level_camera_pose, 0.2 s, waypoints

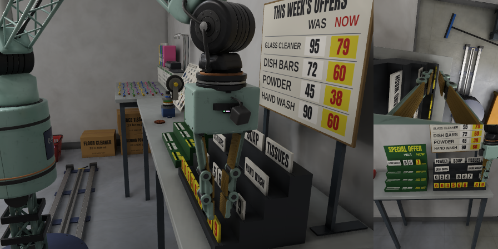R 61 315 543, 0 100 1, -98 0 -21, 20. Camera 1245, 0 26 96, 100 0 0
R515579386500600501402500479020

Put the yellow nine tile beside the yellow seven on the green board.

R515579386500600500402500479020
